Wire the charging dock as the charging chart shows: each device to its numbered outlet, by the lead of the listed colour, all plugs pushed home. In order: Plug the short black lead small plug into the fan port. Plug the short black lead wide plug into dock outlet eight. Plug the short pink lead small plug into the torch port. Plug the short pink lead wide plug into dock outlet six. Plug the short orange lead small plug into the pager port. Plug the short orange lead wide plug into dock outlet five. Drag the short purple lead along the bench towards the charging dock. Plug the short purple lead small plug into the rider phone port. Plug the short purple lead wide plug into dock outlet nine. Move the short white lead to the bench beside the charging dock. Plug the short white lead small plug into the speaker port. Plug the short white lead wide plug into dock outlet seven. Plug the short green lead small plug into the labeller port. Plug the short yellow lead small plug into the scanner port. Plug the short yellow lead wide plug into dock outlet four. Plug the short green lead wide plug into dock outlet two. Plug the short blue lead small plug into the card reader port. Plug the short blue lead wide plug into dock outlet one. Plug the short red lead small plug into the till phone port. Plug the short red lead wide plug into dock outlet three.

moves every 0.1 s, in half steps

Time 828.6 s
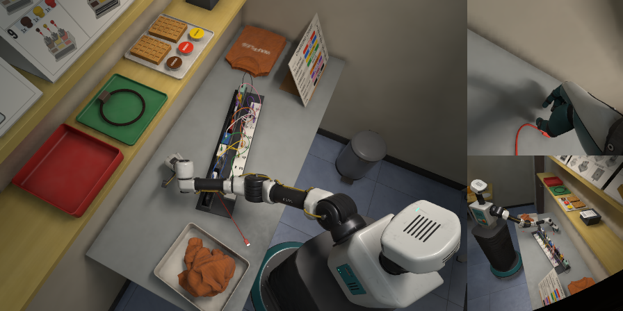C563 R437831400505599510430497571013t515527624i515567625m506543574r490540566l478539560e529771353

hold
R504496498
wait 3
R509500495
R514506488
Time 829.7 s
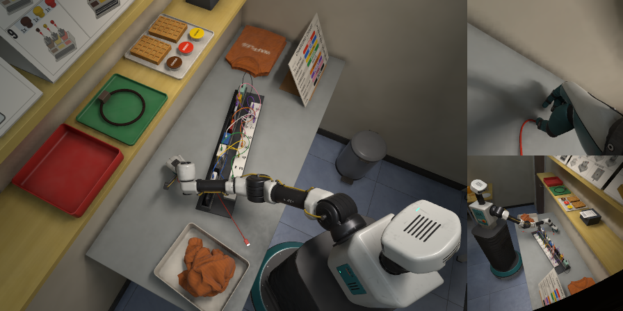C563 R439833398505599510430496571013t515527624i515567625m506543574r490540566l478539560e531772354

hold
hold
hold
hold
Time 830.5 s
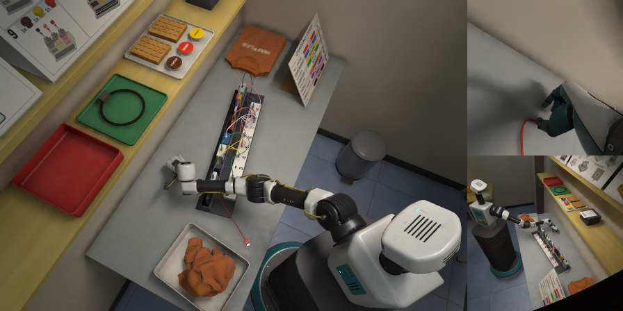C563 R439834398505599510430497571013t515527624i515567625m506543574r490540566l478539560e531773354

hold
hold
hold
hold
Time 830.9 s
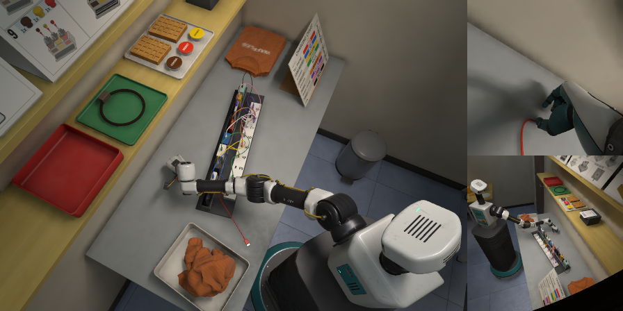C563 R439834398505599510430497571013t515528625i515567625m506543574r490540566l478539560e531772354

hold
R503500500
hold
Rt500500499
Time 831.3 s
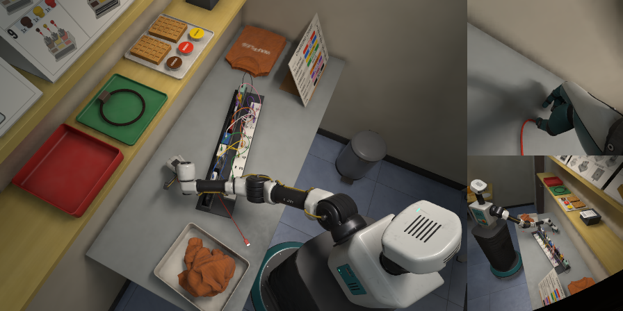C563 R439833398505599510430497571013t515527625i515567625m506543574r490540566l478539560e531772353

hold
R504500498
hold
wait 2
R505498497
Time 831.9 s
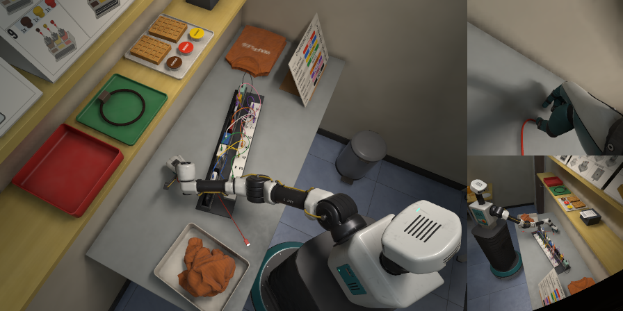C563 R439834398505599510430497571013t515527624i515567625m506543574r490540566l478539560e531772353

R507498495
R507498495
R507498495t499499501
R507498495
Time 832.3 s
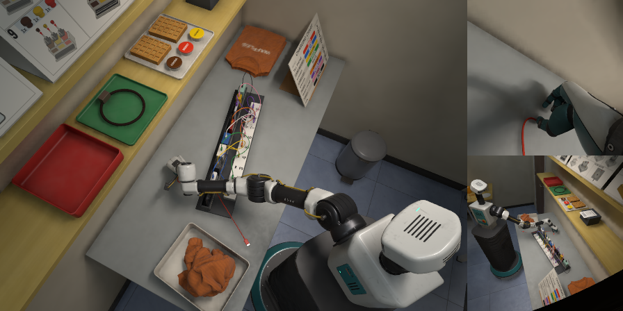C563 R440834398505599510430497571010t515530624i515567625m506543574r490540566l478539560e532773354

hold
Rt499496501
hold
Rt500495501
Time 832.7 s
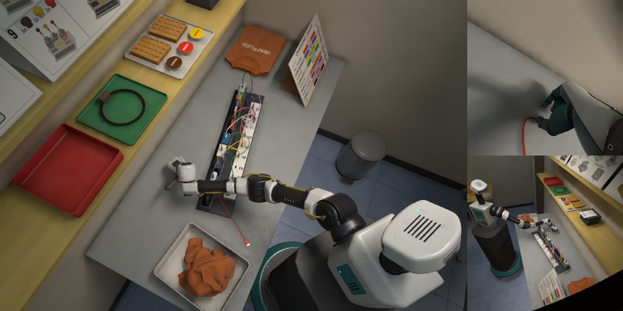C563 R440834398505599510430497571010t515530624i515567625m506543574r490540566l478539560e532773354

hold
Rt500494501
hold
Rt500494501
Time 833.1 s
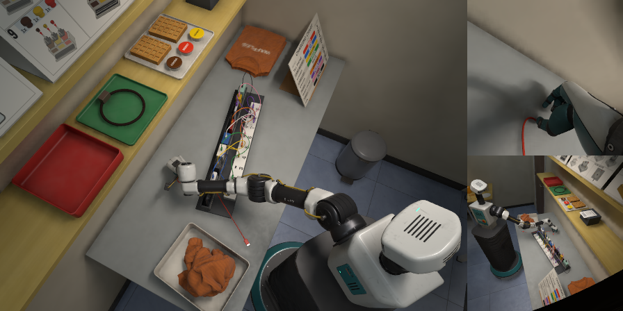C563 R440834398505599510430497571012t515529624i515567625m506543574r490540566l478539560e532773355

Rt500494501
hold
Rt500494501
hold
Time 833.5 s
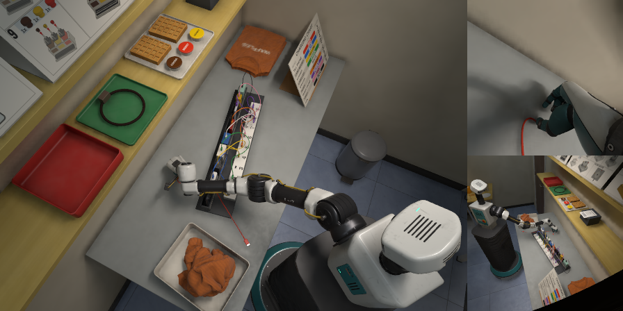C563 R440834398505599510430497571013t515527624i515567625m506543574r490540566l478539560e532773355

R507492498
R508476499
R514466501502500497500t501497501
R523464506502500494500t500503500
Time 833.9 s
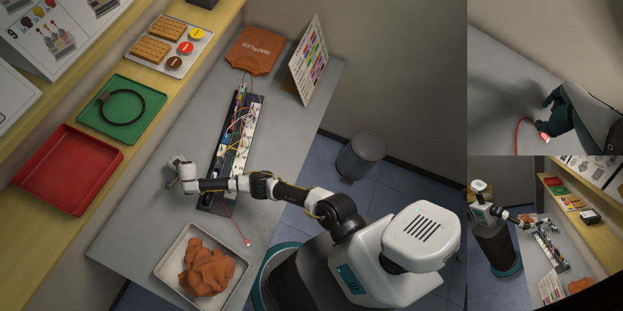C563 R441830398507599511430497571018t515522625i515567625m506543574r490540566l478539560e535773358

R532470508503502490500t500504499
R534476509503502490500t500504499
R525482504
R514490501
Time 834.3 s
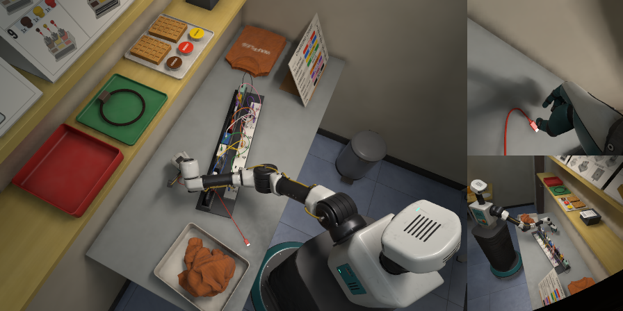C563 R447826400512599512430499572014t515527624i515567625m506543574r490540566l478539560e539771364

hold
hold
R501496498
hold
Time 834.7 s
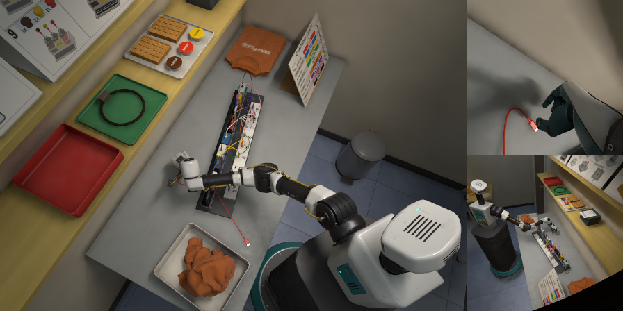C563 R447826400512599512430500572014t515527624i515567625m506543574r490540566l478539560e539771364

hold
hold
R508500496498512499500
R515504494497526498500
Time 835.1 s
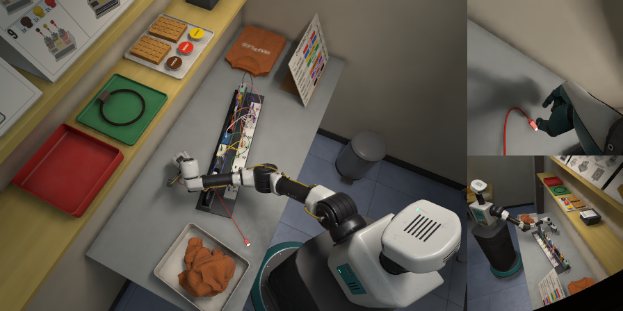C563 R448827400513599511434501575014t515527624i515567625m506543574r490540566l478539560e539771364

R519508492495534496500
R519508492497532498500
R519508492496530499500
R518506494497528498500
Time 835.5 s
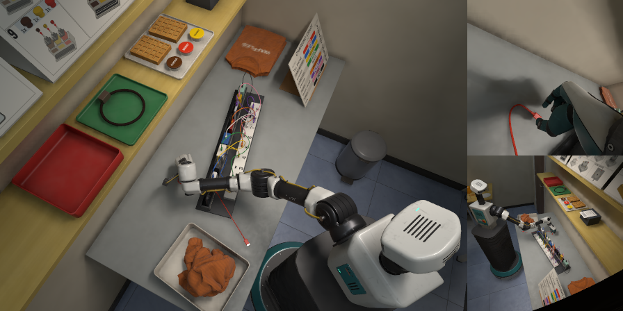C563 R451829398516599504452504588014t515527624i515567625m506543574r490540566l478539560e536773360

R511500496498518499500
hold
hold
R504496498500500500500
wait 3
R503506500500496500500
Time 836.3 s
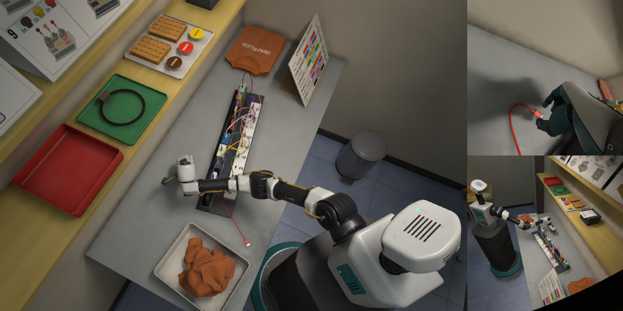C563 R452830398517599503457505590014t515527624i515567625m506543574r490540566l478539560e535773358

R504516498499494502500
R505522497499494502500
R504516498
R503508500
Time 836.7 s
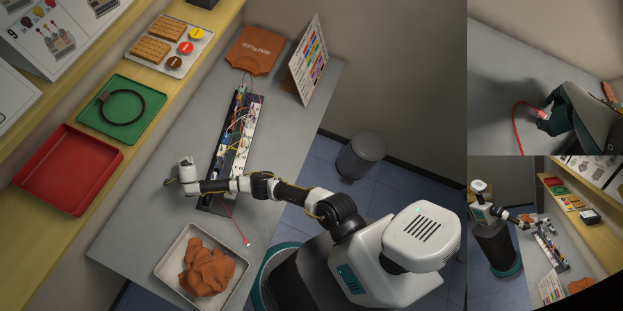C563 R452834398516599503454505589014t515527624i515567625m506543574r490540566l478539560e536774357

R501500498
hold
hold
hold
R502498497t500505500i500496500
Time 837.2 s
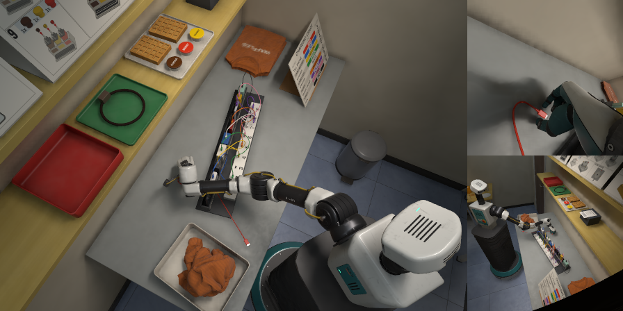C563 R452834398516599503454505589013t515527624i515566625m506543574r490540566l478539560e535774357

hold
Rt500505500
Rt500505500i501495500
R502498497t500505500
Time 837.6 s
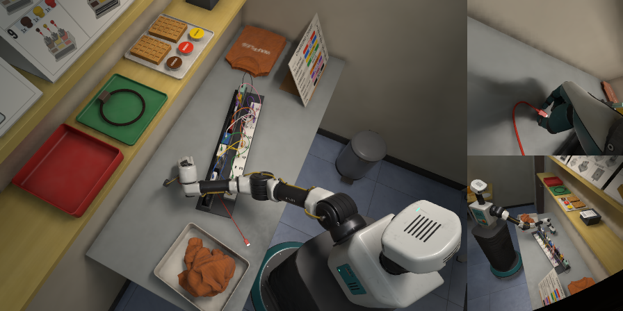C563 R452834398516599503454504589005t515533625i515562625m506543574r490540566l478539560e535774357

Rt500505500i501495500
Rt500505500i501495500
Rt500501500i500498500
Rt500504498i500495498l501500499
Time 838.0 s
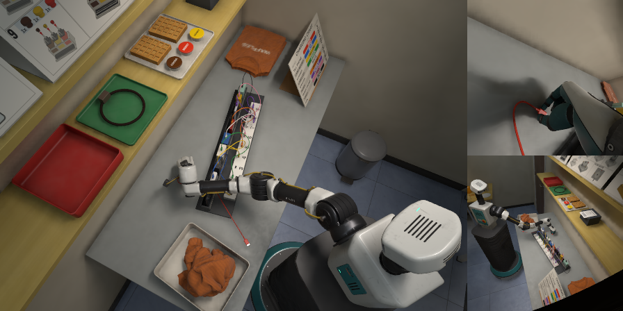C563 R452834398516599503454504589002t515536625i516560626m506543574r490540566l478539560e535774357

Rt501507497i501492497m500500497r500500497l501500497
hold
Rt501508498i501493498m500500497r500500497
Rm500500497r500500497l500500498
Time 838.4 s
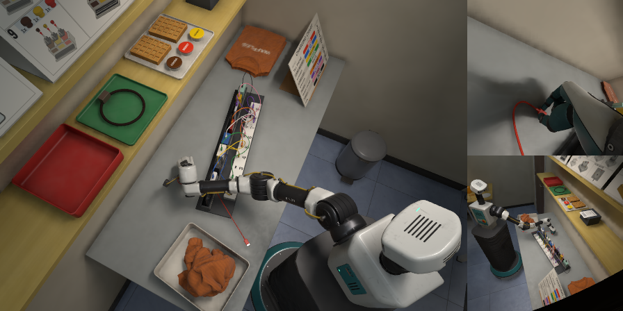C563 R452834398516599503454505589000t515538624i516558625m506544571r490540563l479539557e535774357

Rt501506499m500500497l500500498
Ri501493498m500500497r500501497l500501498
hold
Rm500500497l500501499
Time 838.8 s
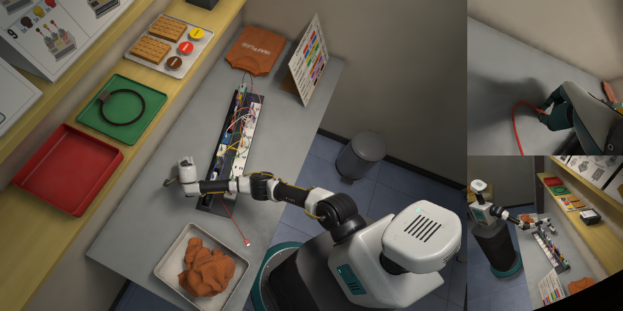C563 R452834398516599503454505589000t515538624i516558625m507544568r491541560l479540554e535774357

R502496497r499501499l500501499
R502492497m500500499
R502486497
R504480498
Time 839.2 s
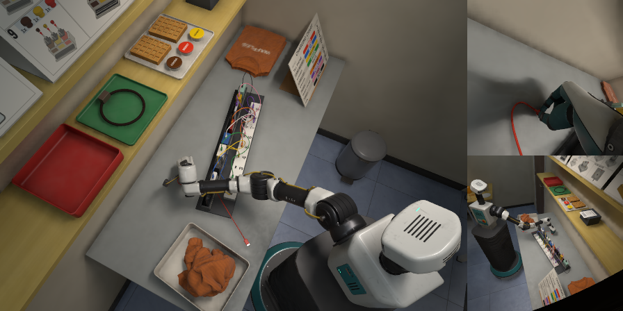C563 R452833397516599503454505589000t516542623i517554624m507544566r490541559l478541554e535774357

R503474500t500503499r500500501
R503470500t500503499i500497500
R501472498t500504498i500496499r500501500
R504476498t500501501i500500501m500500508r500499507l501498506
